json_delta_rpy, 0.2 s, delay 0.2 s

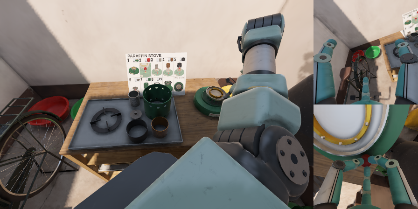R 203 -734 940, 0 -1 -100, -69 -72 1, 17, tips 0 -14 144, 16 5 145, -14 12 146. L 474 311 1393, 86 -38 -35, -39 -92 5, 142, tips 0 82 147, 71 -41 147, -71 -41 147. Base. Head -38 49. Camera 84 -48 1516, 52 -41 -75, -62 -78 0

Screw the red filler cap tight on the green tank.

{"right": {"position": {"x": 0.1, "y": -0.3, "z": -0.1}, "rotation": {"roll": -0.2, "pitch": 0.1, "yaw": -1.8}, "grip": 0.01, "thumb": {"thumb_x": 0.0, "thumb_y": 2.1, "thumb_z": -1.0}, "index": {"index_x": -1.8, "index_y": -1.3, "index_z": -1.0}, "middle": {"middle_x": 1.2, "middle_y": -0.7, "middle_z": -1.0}}}
